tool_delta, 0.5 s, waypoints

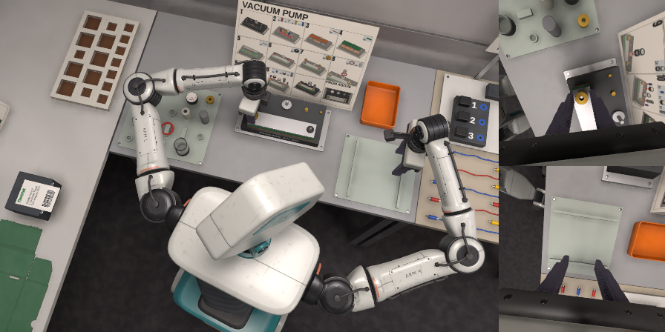R 431 1285 408, 0 100 0, 24 0 97, 56. L 8 1327 579, 0 100 0, 35 0 94, 35. Base. Camera 2267, 0 96 29, 100 1 0

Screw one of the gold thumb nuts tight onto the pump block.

R500500500499500499500 L500499500500500373500 B500500500
